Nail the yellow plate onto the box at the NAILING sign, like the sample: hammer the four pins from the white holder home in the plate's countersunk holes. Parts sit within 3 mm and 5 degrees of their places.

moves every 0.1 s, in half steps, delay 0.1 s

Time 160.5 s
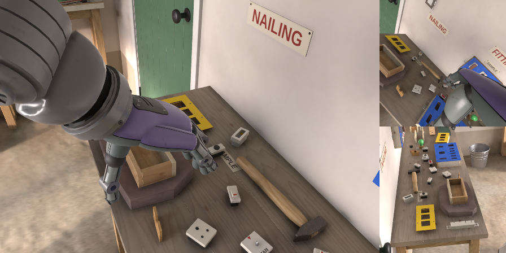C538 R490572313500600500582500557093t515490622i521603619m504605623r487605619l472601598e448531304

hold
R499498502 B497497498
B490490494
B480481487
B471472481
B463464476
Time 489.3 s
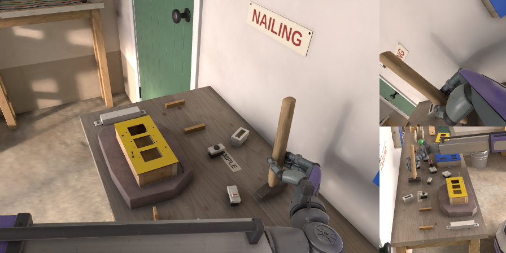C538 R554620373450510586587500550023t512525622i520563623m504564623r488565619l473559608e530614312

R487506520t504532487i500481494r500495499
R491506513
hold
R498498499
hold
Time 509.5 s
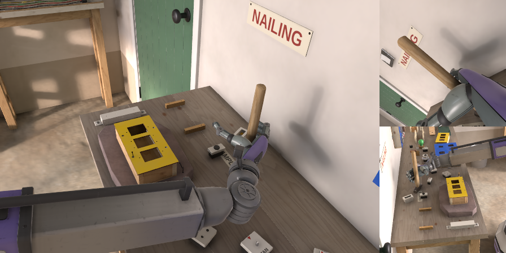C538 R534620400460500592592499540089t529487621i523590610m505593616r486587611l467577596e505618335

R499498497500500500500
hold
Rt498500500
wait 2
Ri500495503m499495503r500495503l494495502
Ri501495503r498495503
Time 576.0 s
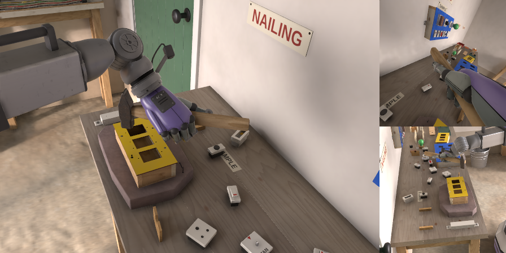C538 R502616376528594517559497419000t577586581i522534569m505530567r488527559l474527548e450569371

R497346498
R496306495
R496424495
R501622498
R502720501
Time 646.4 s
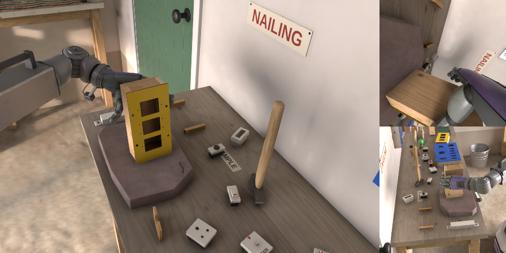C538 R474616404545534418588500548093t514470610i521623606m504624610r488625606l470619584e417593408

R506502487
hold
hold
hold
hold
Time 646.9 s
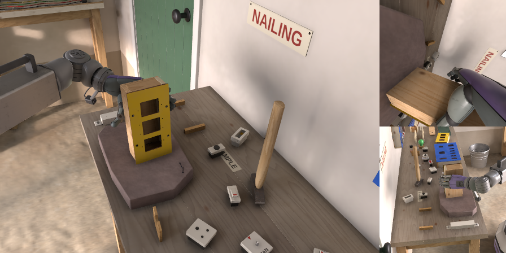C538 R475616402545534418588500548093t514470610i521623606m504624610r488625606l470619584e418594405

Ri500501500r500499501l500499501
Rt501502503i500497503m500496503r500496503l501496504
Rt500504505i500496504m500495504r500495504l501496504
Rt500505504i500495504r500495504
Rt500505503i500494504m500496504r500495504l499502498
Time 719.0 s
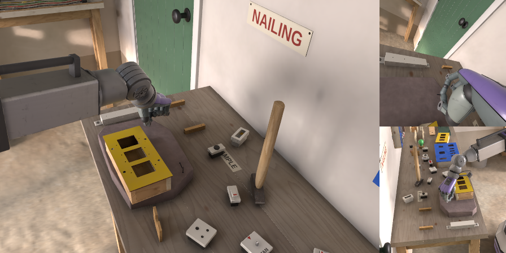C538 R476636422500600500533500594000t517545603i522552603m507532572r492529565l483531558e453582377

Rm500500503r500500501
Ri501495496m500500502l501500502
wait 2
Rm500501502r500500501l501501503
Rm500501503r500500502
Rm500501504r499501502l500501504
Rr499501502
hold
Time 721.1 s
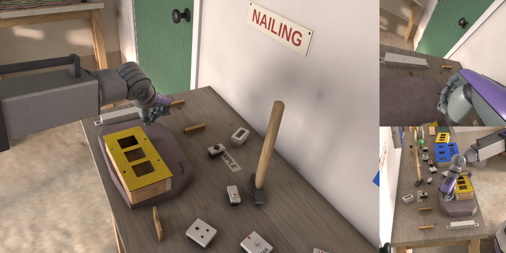C538 R476636422500600500533500594000t517544604i520553603m505542596r491531573l482531565e453582377

Rm500508508
Rm500508507
Rm500505506
Rm500504505
hold
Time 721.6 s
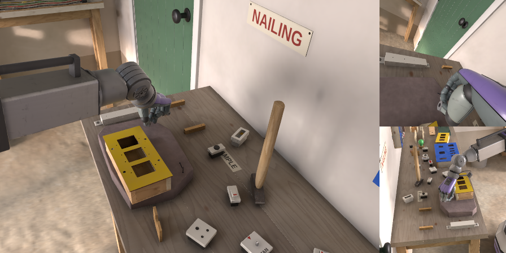C538 R476636422500600500533500594000t517544604i520553603m505552606r491531573l482531565e453582377

Rm500503504
Rm500503504
hold
Rm500503503
Rm500503503
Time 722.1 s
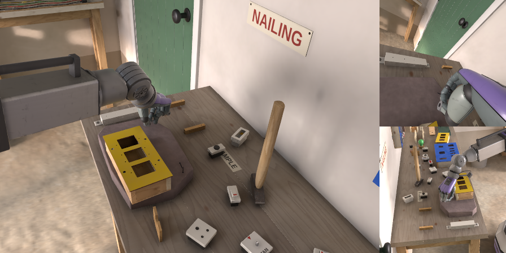C538 R476636422500600500533500594000t517544604i520553603m505557613r491531573l482531565e453582377

Rm500503503
Rm500502503
Rm500502503
Rm500503503
Rm500503503
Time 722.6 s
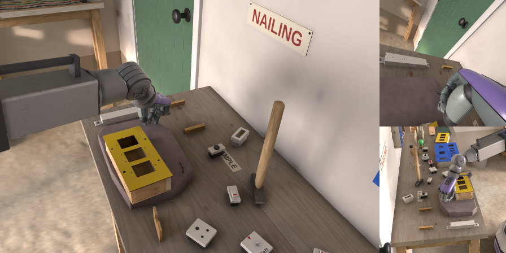C538 R476636422500600500533500594000t517545603i520553603m504561617r491531573l482531565e453582377

Rm500503503
Rm500503503
Rm500504503
hold
hold
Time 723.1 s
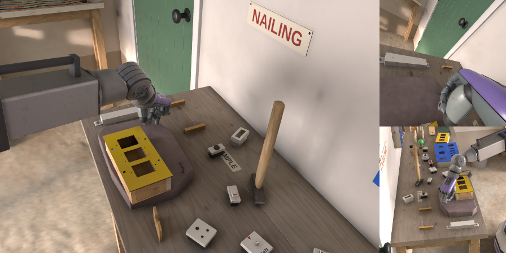C538 R476636422500600500533500594000t517545603i520553603m504566622r491531573l482531565e453582377

hold
hold
R502486497499502494500
R503472495497506491500
R504456493494508484500
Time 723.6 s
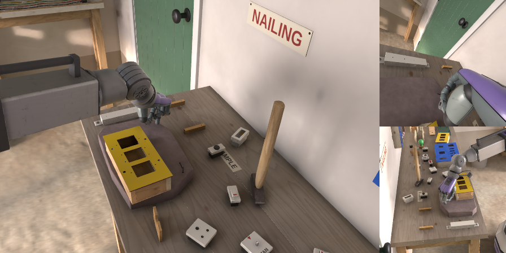C538 R476636422501600500534500594001t517545603i520553603m504568623r491531573l482531565e452581377

R505448492492510480500
R507446490489512473500
R508452488486512470500
R506464487484510466500
R503474488483508465500
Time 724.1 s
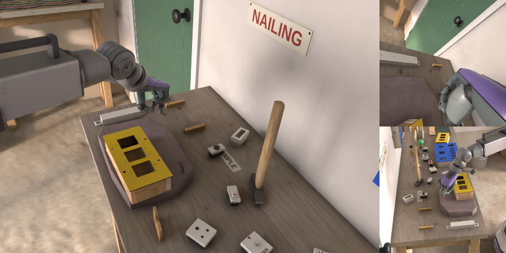C538 R479624420519598491542500591001t517545603i520553603m504568623r491531573l482531565e444572379

R503478488481508464500
R504480486480508465500
R504480486480508465500
R504482486481506466500
R505484489485506471500
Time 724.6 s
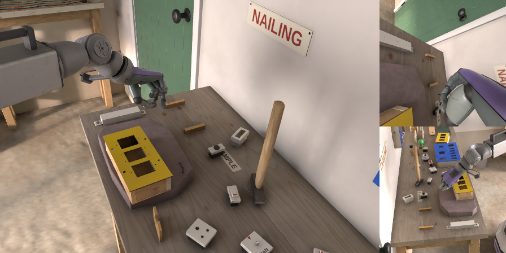C538 R481619416545585473549501587001t517545603i520553603m504568623r491531573l482531565e433571383

R503492492492504483500
hold
R499498497498500499500
hold
hold
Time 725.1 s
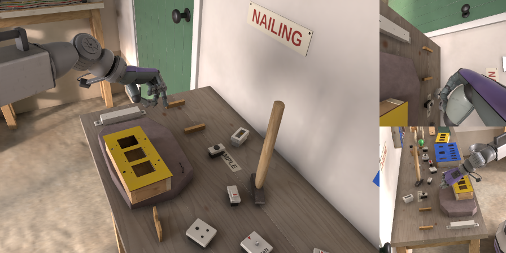C538 R482617415555576467551501586001t517545603i520553603m504568623r491531573l482531565e428573385

hold
hold
R501496496498500496500
R501494496497502491500
R502490494493504486500
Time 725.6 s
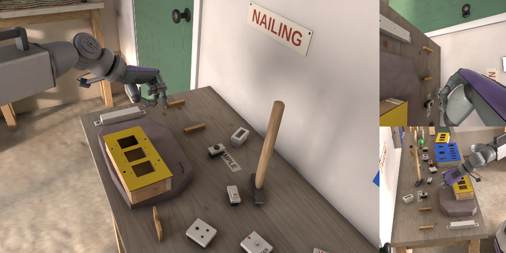C538 R482616415556576466551501586001t517545603i520553603m504568623r491531573l482531565e428573385

R503488492490504482500
R503490492490502482500
R502492494493502486500
hold
hold
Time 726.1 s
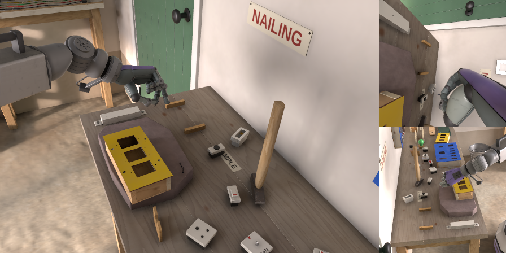C538 R483614413564565460553500585001t517545603i520553603m504568623r491531573l482531565e425575387

R499498497
hold
hold
R501498498
R506500499 B498500500
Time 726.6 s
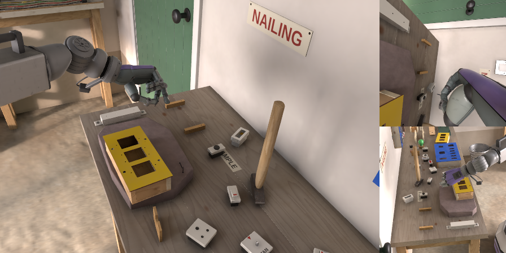C538 R483614413564565459554500584001t517545603i520553603m504568623r491531573l482531565e424575387

R509500501 B495500500
R512498503 B493500500
R516496505 B491500500
R521496509 B489500500
R523498508 B487500500
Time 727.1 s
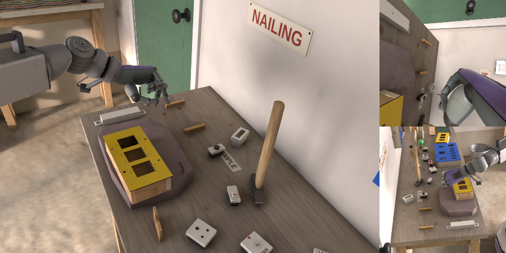C538 R483614413564565459554500584001t517545603i520553603m504568623r491531573l482531565e425576388

R527498510 B485500500
R528498511 B484500500
R529496514 B483500500
R528496511 B484500500
R530498513 B484500500
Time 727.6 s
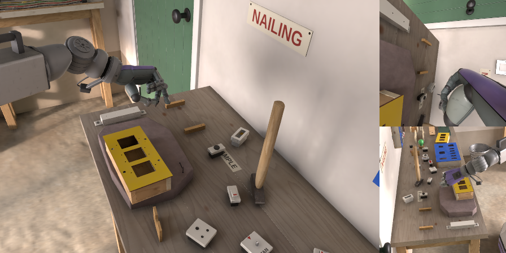C538 R483614413564565459554500584001t517545603i520553603m504568623r491531573l482531565e424576388

R530498513 B484500500
R528498511 B484500501
R527496510 B485500501
R522496510 B488500500
R521498509 B489500500
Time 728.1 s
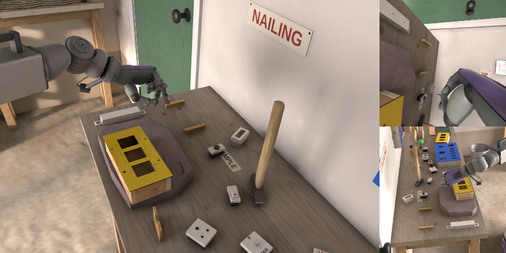C538 R483614413564565459553500584001t517545603i520553603m504568623r491531573l482531565e423576388

R516500505 B491500500
R511498502 B493500500
R506498502
hold
hold
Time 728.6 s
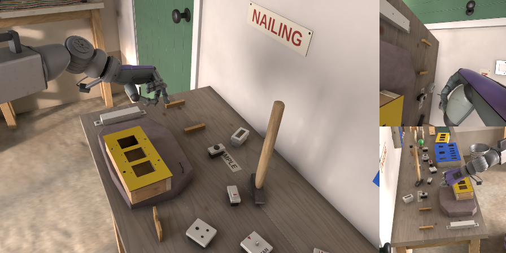C538 R483614413565565459553500585001t517545603i520553603m504568623r491531573l482531565e423576389

hold
hold
hold
hold
R499496497e500500500
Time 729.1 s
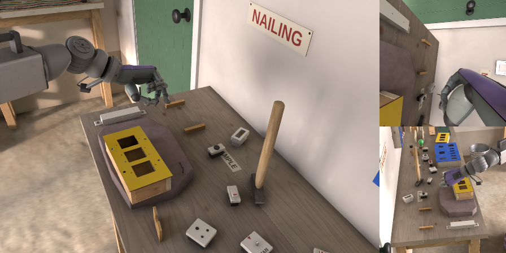C538 R483614414564565459553500585001t517545603i520553603m504568623r491531573l482531565e423576389

hold
Re500502500
Re500502500
Re502504501
Re499504502
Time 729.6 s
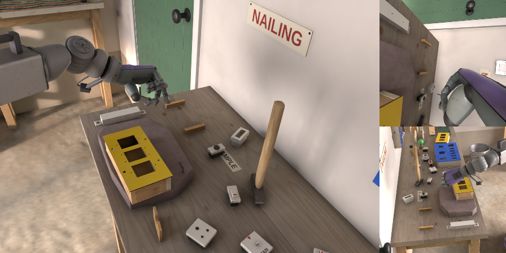C538 R483614414564565459553500585001t517545603i520553603m504568623r491531573l482531565e423576389

Re499506502
Re499504502
R499496497e499504502
Re499504502
Re499504502
